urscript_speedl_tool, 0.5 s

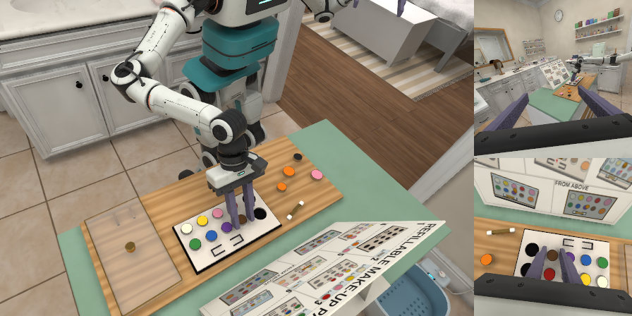R 82 664 355, 22 92 -34, -84 0 -54, 33. L 493 367 976, -28 19 -94, -96 2 29, 128. Base. Camera 706, 8 76 64, 99 -10 0

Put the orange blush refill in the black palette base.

speedl(in_tool([-0.005, -0.120, -0.079, 0.02, 0.00, -0.04]), a=5) # right
rq_move(155) # right
speedl(in_tool([0.000, 0.000, 0.000, 0.00, 0.00, 0.00]), a=5) # left
rq_move(0) # left
set_base([0.000, 0.000, 0.000])
